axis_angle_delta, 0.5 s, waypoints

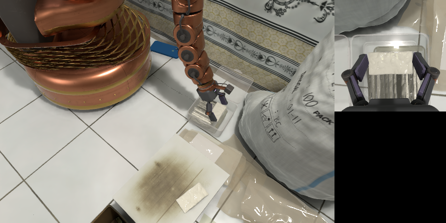R 544 -362 69, 44 -34 -83, -61 -79 0, 85. Camera 294 -871 847, 4 56 -83, 100 -8 0

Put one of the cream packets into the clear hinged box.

position: 0.1 0.0 0.0; rotation: 0.01 -0.09 -1.00 0.5; gripper: 9.6
